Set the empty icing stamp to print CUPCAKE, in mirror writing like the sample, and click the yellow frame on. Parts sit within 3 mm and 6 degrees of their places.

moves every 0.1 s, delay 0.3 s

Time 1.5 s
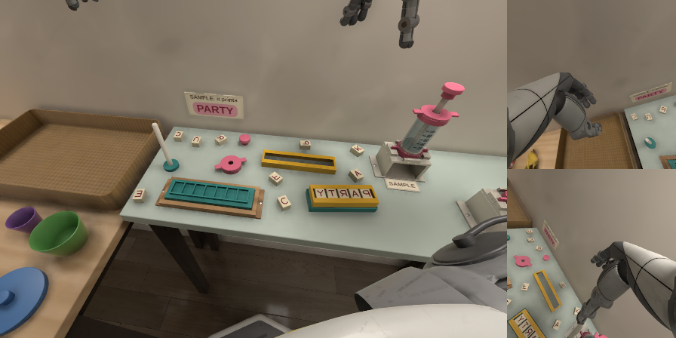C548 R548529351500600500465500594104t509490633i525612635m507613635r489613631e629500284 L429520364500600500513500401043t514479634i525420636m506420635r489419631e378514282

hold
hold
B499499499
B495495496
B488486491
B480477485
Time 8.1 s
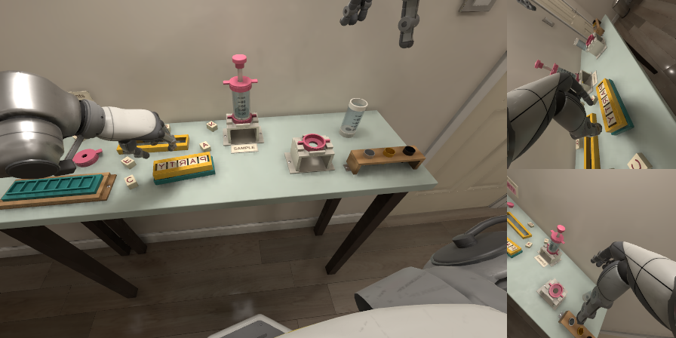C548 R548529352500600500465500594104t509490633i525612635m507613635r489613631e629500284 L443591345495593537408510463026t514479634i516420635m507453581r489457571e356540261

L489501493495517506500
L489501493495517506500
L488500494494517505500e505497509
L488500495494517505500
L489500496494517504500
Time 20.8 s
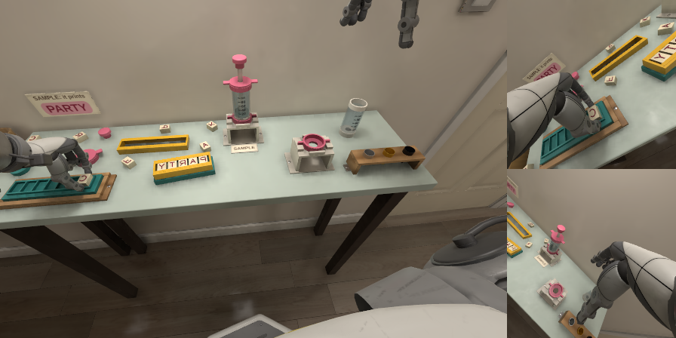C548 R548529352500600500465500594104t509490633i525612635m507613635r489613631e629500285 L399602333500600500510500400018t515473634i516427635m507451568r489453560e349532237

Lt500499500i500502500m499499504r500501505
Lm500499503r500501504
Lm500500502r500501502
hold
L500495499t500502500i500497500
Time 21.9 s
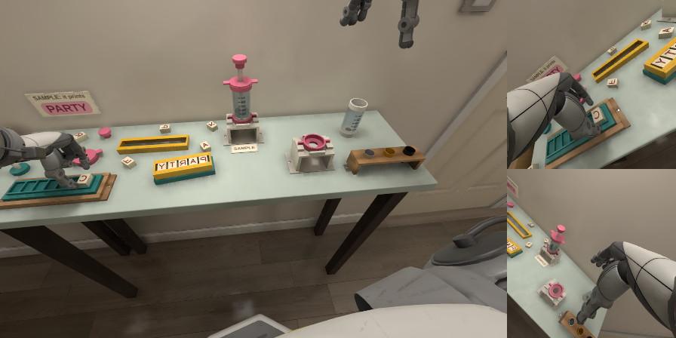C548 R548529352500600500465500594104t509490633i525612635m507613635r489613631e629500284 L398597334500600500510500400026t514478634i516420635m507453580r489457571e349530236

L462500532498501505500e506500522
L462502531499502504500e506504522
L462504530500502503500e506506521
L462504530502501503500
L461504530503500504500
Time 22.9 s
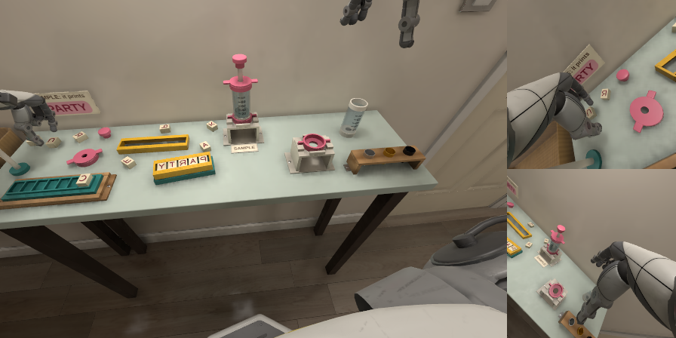C548 R548528351500600500465500594104t509490633i525612635m507613635r489613631e630500284 L360595367488599495508496400026t514478634i516419635m507453580r489457571e356530256

L492504506
hold
hold
hold
L501509498e501502503
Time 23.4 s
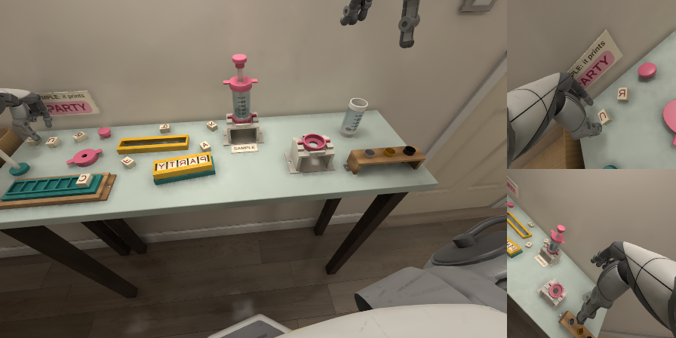C548 R548528351500600500465500594104t509490633i525612635m507613635r489613631e630500284 L351598374485599498510499400026t514478634i516419635m507453580r489457571e357534262

L501518498500499500500
L500520499
L500517499
L500512499501500500500
L500507498
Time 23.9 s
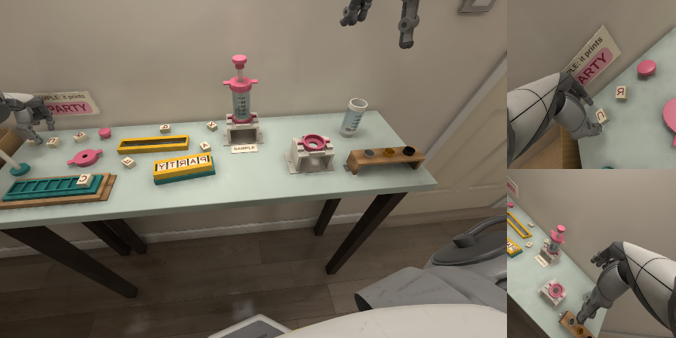C548 R548529351500600500465500594104t509490633i525612635m507613635r489613631e630501284 L351602374485599498510500401026t514478634i516419635m507453580r489457571e357535262

hold
hold
hold
Lt501496500i500503500
Lt501493500i500506500
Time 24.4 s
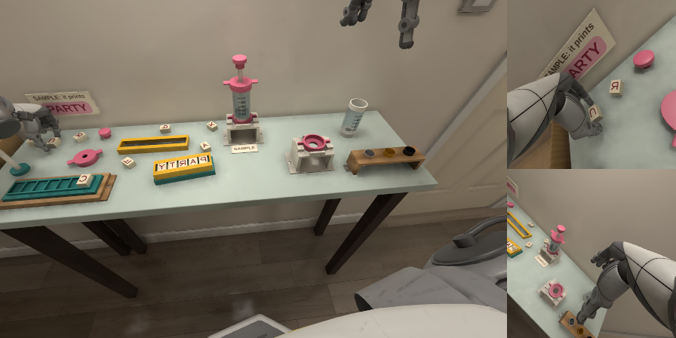C548 R548529351500600500465500594104t509490633i525612635m507613635r489613631e630501284 L351608374485599499511500401026t514478634i516419635m507453580r489457571e357539262

Lt502490500i500509500
Lt501496500i500506500
Lt501497500i500504500
Lt500497499i500504499
Lt501487497i502513497m500500498r500500498
Lt502478493i503522493m500500496r500500497
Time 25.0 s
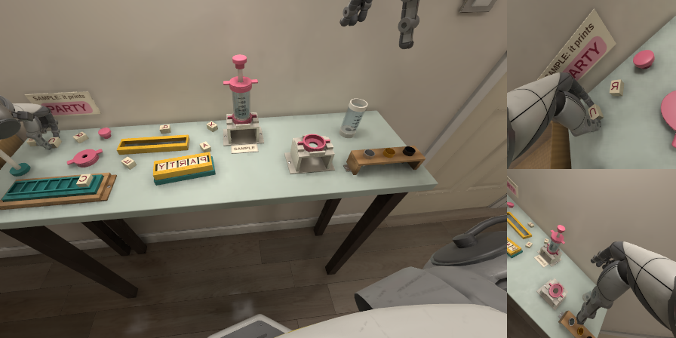C548 R548529351500600500465500594104t509490633i525612635m507613635r489613631e630501284 L351608374485599499511500401015t515471634i517426635m507453580r489457571e357538262

L501496499t502476492i503523492r500500497
L501490499t502475492i503524492m500500497r500500497
L500484499t502476492m500500497r500500497
L500481499t502476492m500500497r500500497
L500484499t502476492m500500497r500499497
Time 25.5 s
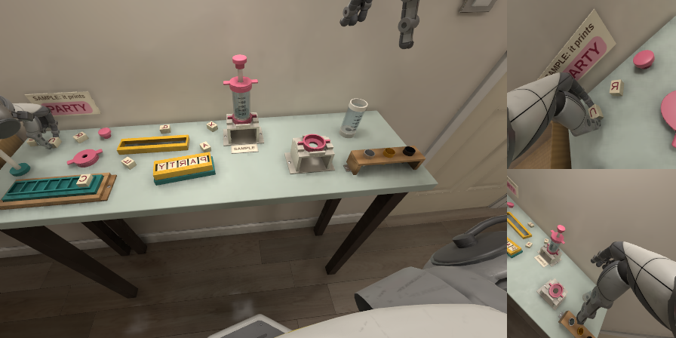C548 R548529351500600500465500594104t509490633i525612635m507613635r489613631e630501284 L351608374485599499511500401012t515469634i517429635m507453577r489457569e357538262

L500491499t502476492m500500497r500499497
Lt502476492m500500497r500499497
Lt502476492m500500497
Lt502476492m500499498r500499498
L503497497500502499500t502476492m500499498
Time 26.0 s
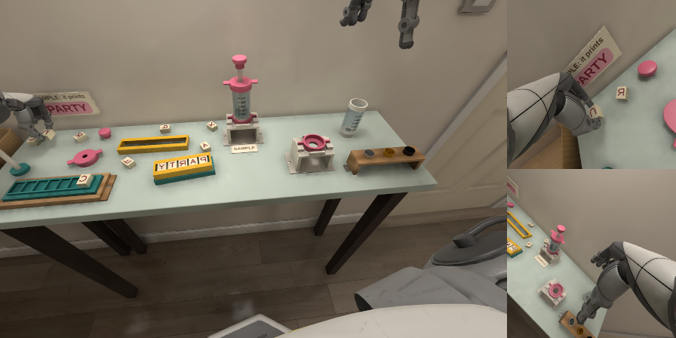C548 R548529351500600500465500594104t509490633i525612635m507613635r489613631e630501284 L351600374485599499510501401012t515469634i516429635m507453572r489456563e357535262

L507493494499506499500t502476492m500499499r500498499
L513488490498510498500t502476492m500499499
L520484485498515498500t502476492
L522481481498518498500t502476492e497486487
L523481479497519498500t502476492
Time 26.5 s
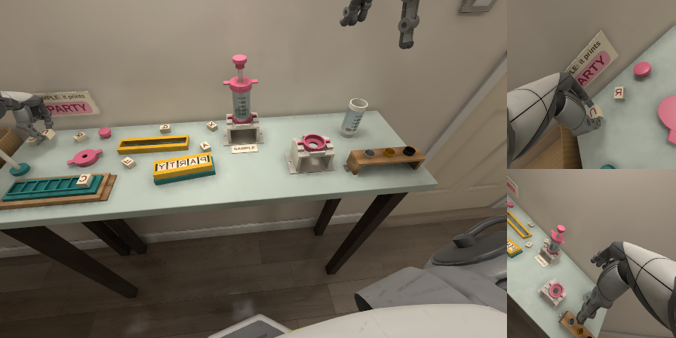C548 R548529351500600500465500594104t509490633i525612635m507613635r489613631e630501284 L353599373486599499505499400012t515469634i516429635m507452568r489454560e357534261

L523482479497519498500t502476492
L522485480498519498500t502476492
L520488481498519497500t502476492
L518490482499518497500t502476492
L517492483499519497500t502476492
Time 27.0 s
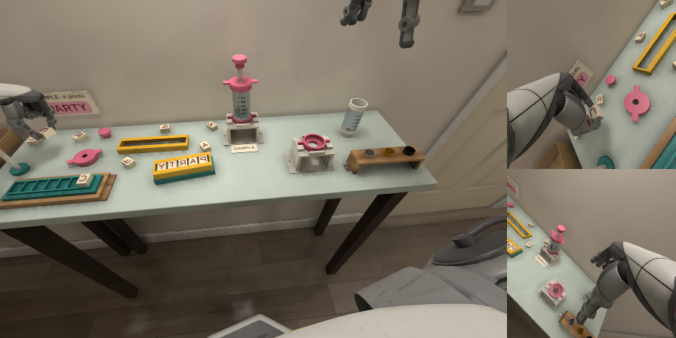C548 R548529351500600500465500594104t509490633i525612635m507613635r489613631e629500284 L365590363488599499472496404013t515469634i516429635m507451568r489453560e355528253

L515493484499519496500t502476492
L514494486499519496500t502476492
L512495487499519497500t502476492
L511495489499519497500t502476492e502502507
L511495490499519496500t502476492
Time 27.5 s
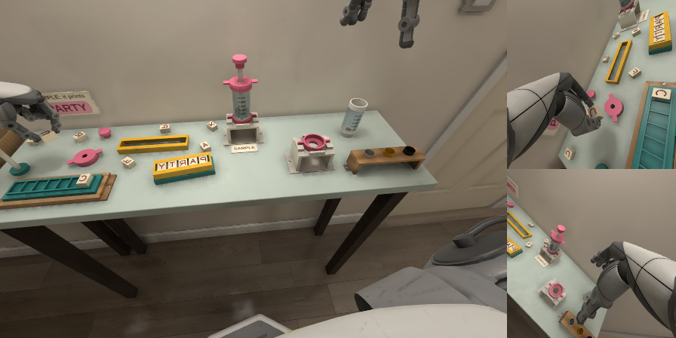C548 R548529351500600500465500594104t509490633i525612635m507613635r489613631e629500284 L374586355493600501441497419013t515469634i516429635m507451568r489453560e353527249

L510494491499519496500t502476492
L508494492499519497500t501476492
L507494494499518497500t501476492
L506494495499518497500t501476492
L505494495500519497500t501476492
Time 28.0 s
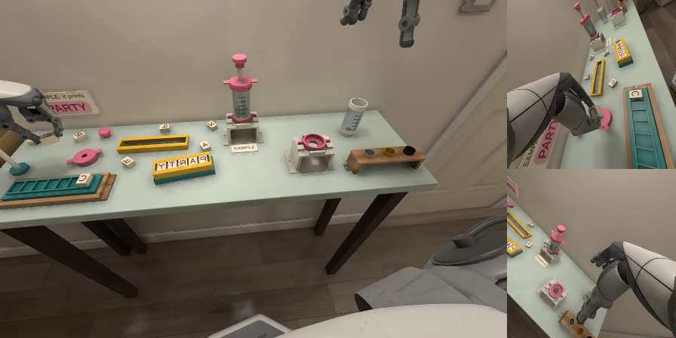C548 R548528351500600500465500594104t509490633i525612635m507613635r489613631e629500284 L380583350499600502417500444013t515469634i516429635m507451568r489453560e353529250

L505494496500519498500t501476492
L504494497499518498500t501476492e509502520
L503494497499518498500t501476492
L503495497500519498500t501476492
L503496497500519498500t501476492
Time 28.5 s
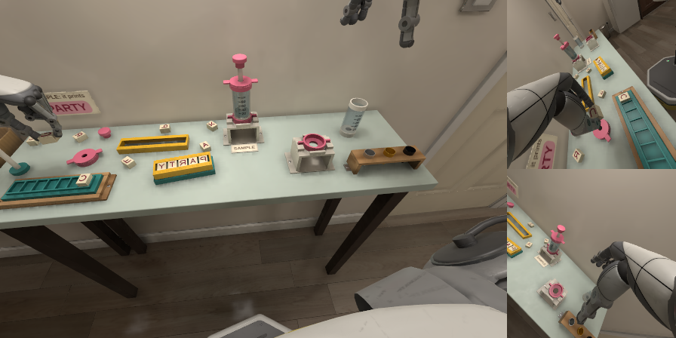C548 R548528351500600500465500594104t509490633i525612635m507613635r489613631e630500284 L383580348504600501403504476013t515469634i516429635m507451568r489453560e355533257

L503496497500519498500t501476492
L503497497501519498500t501476492
L502498497501518498500t501476492
L502498496501518498500t501476492e512500518
L502499496501518499500t501476492
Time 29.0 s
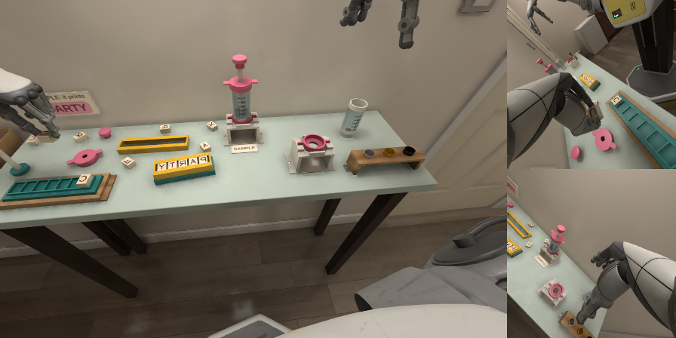C548 R548529351500600500465500594104t509490633i525612635m507613635r489613631e630501284 L384578346508600499401508511013t515469634i516429635m507451568r489453560e360535267

L502499496501519499500t501476492
L502500495502519499500t501476492
L502501495502519499500t501476492
L502503494502518499500t501476492e509498511
L502503494502518499500t501476492e510488510
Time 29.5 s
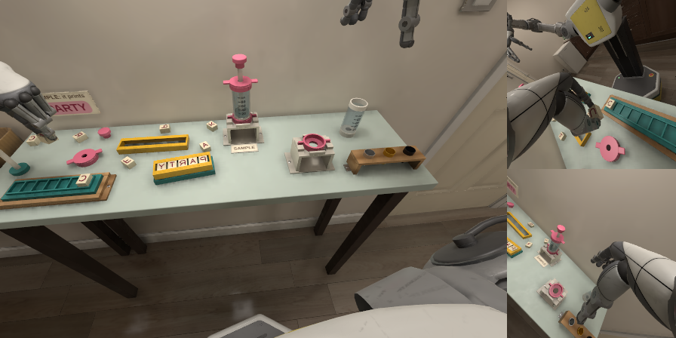C548 R548528351500600500465500594104t509490633i525612635m507613635r489613631e629500284 L386578345512599499411511544013t515469634i516429635m507451568r489453560e365535274

L502503493502518499500t501476492e510483508
L502504493502519499500t501476492e511483508
L502506492503519499500t501476492e508486506
L502506492503518500500t501476492e506490504
L502508491503518500500t501476492e503496502
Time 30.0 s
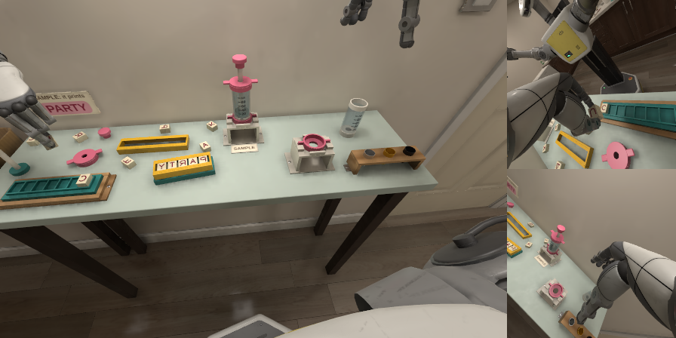C548 R548529351500600500465500594104t509490633i525612635m507613635r489613631e629500284 L387580342514599499431510572013t515469634i516429635m507451568r489453560e369532279

L503509491503519499500t501476492e502499501
L504511490504519499500t501476492
L505514489504518500500t500476492
L505515489503516500500t500476492
L505513490502513500500t500476492
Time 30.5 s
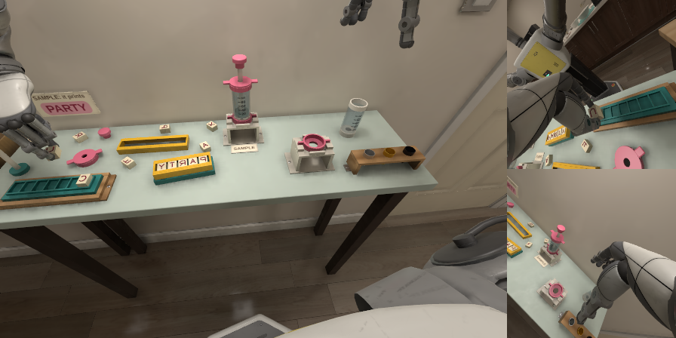C548 R548529351500600500465500594104t509490633i525612635m507613635r489613631e629500284 L388584338515599500461506592013t515469634i516429635m507451568r489453560e370527279

L505514491502510500500t500476492
L506516490502509500500t500476492
L505514491502507500500t500476492
Lt500476492
Lt500476492
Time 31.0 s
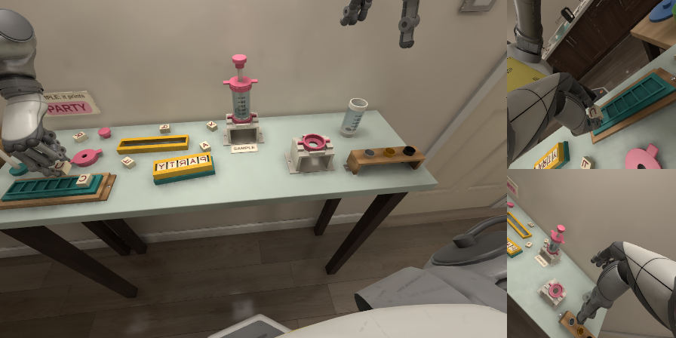C548 R548529351500600500465500594104t509490633i525612635m507613635r489613631e629500284 L391593334515599501485501599013t515469634i516429635m507451568r489453560e367530276

Lt500476492
Lt500476492
L500503499t500476492
L501510499500501501500t500476492
L501513499t500476492e503504505
L500511498t500476492
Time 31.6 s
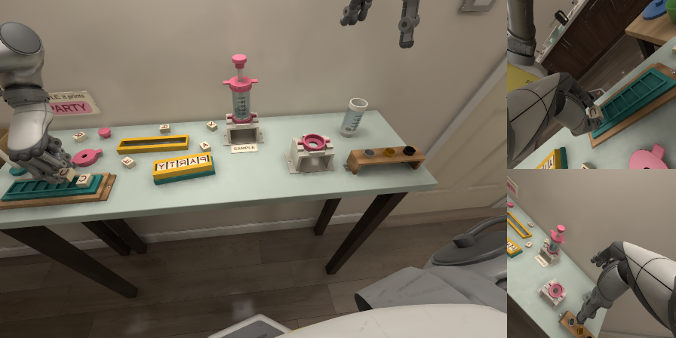C548 R548529351500600500465500594104t509490633i525612635m507613635r489613631e629500284 L392595332515599502489500599013t515469634i516429635m507451568r489453560e366531275

L500507498t500476492
L499506498t500476492
L499504499t500476492
Lt500476492
Lt500476492
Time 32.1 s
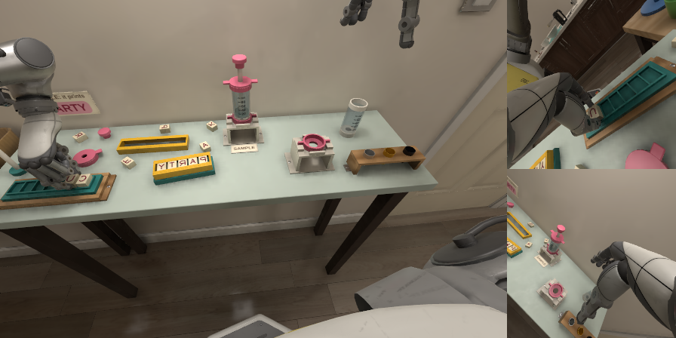C548 R548529351500600500465500594104t509490633i525612635m507613635r489613631e629500284 L392601332514599501490500600013t515469634i516429635m507451568r489453560e366533276

Lt500476492
Lt500476492
Lt500488497i502512497
Lt500501500i500501500
Li500499500
hold
Lt500500499i500499500
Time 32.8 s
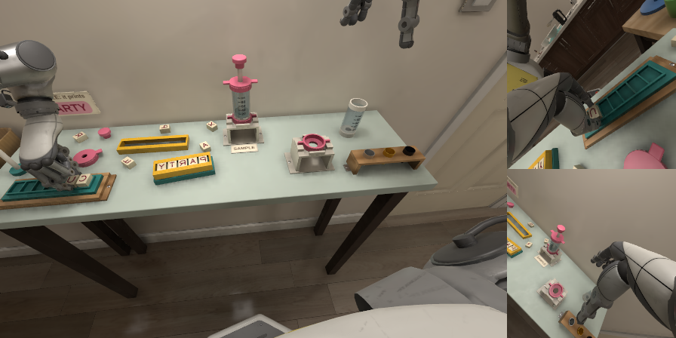C548 R548529351500600500465500594104t509490633i525612635m507613635r489613631e629500284 L392602332514599501490500600013t515469634i516429635m507451568r489453560e366534276

Li500499500
Lt499504500i500495500m500500501
Lt499506500i500494500m500501506r500502505
Lt499505500i500494500
Lt500502500i500498500m500500506r500501506
Li500501500m500500506r500501506
Lm500501506r500501505
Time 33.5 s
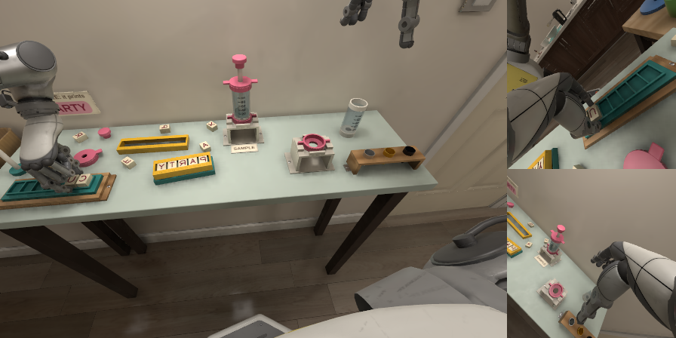C548 R548529351500600500465500594104t509490633i525612635m507613635r489613631e629500284 L392602332514599501490500600022t514476634i516422635m507452571r489455563e366534276

hold
Lr500501502
hold
L500494499t500502500i500498500
L501483498500499500500
L505478496501495501500
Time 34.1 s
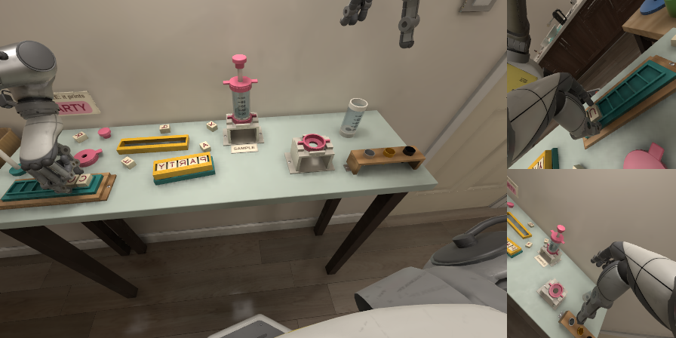C548 R548529351500600500465500594104t509490633i525612635m507613635r489613631e629500284 L392602332514599501490500600023t514477634i516422635m507453580r489456571e366534276

L513482494502488502500
L519487494502483502500
L520491496502482501500
L520494500503482501500e499491495
L520496503503481501500
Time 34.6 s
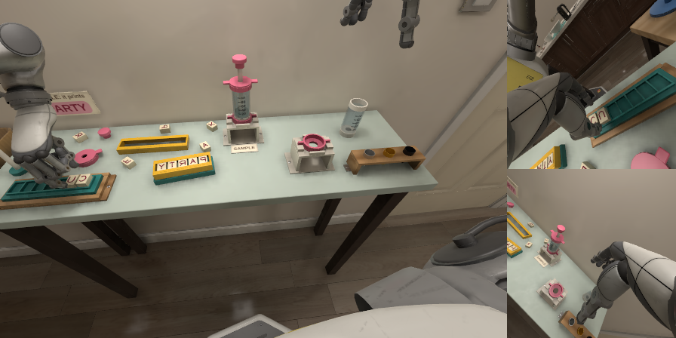C548 R548529351500600500465500594104t509490633i525612635m507613635r489613631e629501284 L394596332513599503485499599026t514478634i516420635m507453580r489457571e366530274

L520496507502481500500
L519496512502481500500
L519496516502481500500
L518496519502481499500e507497509
L518496523503481499500
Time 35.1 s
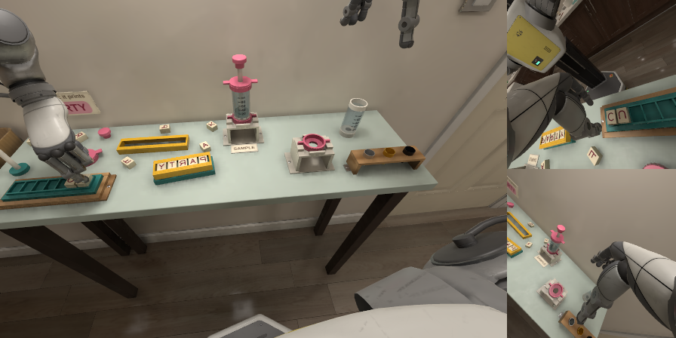C548 R548529351500600500465500594104t509490633i525612635m507613635r489613631e629500284 L405592333506599511450493586026t514478634i516420635m507453580r489457571e365526272

L517496526503481499500
L516497528503482499500
L515497530504482498500
L513498532504481498500e511500513
L512499534505481498500e512499514
